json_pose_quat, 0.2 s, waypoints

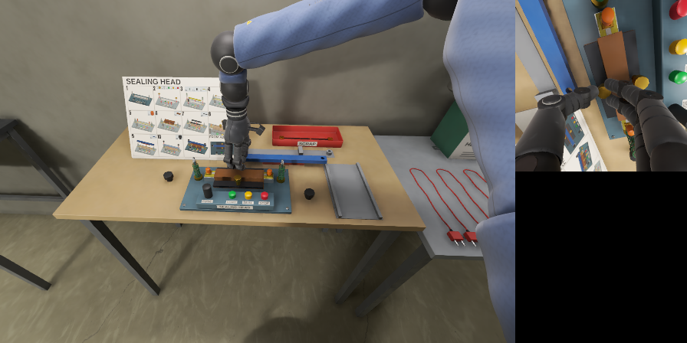R 728 9 63, 0 0 -100, -90 43 0, 10, tips 0 -16 176, 15 15 177, -15 20 177. Base. Head -4 43. Camera 139 -11 573, 72 -5 -69, -7 -100 0
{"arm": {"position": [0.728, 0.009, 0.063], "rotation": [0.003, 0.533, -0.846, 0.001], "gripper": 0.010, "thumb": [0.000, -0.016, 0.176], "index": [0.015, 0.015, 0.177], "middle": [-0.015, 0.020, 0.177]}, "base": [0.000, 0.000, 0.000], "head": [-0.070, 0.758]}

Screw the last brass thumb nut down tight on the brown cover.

{"arm": {"position": [0.726, 0.013, 0.065], "rotation": [0.001, 0.335, -0.942, -0.002], "gripper": 0.000, "thumb": [0.000, 0.002, 0.166], "index": [0.015, 0.001, 0.172], "middle": [-0.015, 0.006, 0.172]}, "base": [0.000, 0.000, 0.001]}
